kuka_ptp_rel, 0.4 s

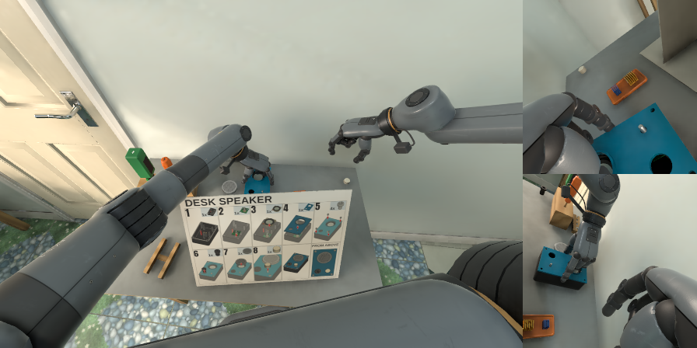R joints 106 101 -144 107 -27 23 103, 487 -333 246, 1 -1 -100, 71 71 0, 33, tips 17 12 124, 27 80 125, 6 44 75, -13 40 66. L joints 55 3 -52 42 81 -62 -67, 571 -95 59, -2 1 -100, 15 99 1, 60, tips 16 7 124, 28 -95 126, 6 -45 63, -14 -43 56. Torso joints 767. Base. Head -11 54. Camera 121 -14 732, 57 -12 -81, -20 -98 0

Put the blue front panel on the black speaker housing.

R: PTP_REL {A1 0.08, A2 -0.01, A3 -0.04, A4 0.04, A5 -0.12, A6 -0.03, A7 0.14}
R: GRIP(33.1)
L: PTP_REL {A1 0.12, A2 -0.36, A3 -0.38, A4 -0.60, A5 -0.52, A6 0.31, A7 0.37}
L: GRIP(45.3)
